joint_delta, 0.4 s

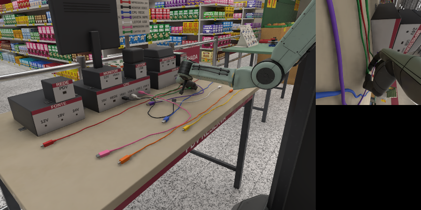R joints 90 22 70 -58 -64 11, -113 -619 9, -77 15 -61, -24 -97 6, 2, tips 21 40 128, 25 71 131, 8 53 78, -14 49 71. Torso joints 653. Base. Camera 879 -17 365, -70 -61 -37, -65 76 -3

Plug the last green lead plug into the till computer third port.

R502447645583537343498t503515493i502484491m500501496r500501496 B500500500
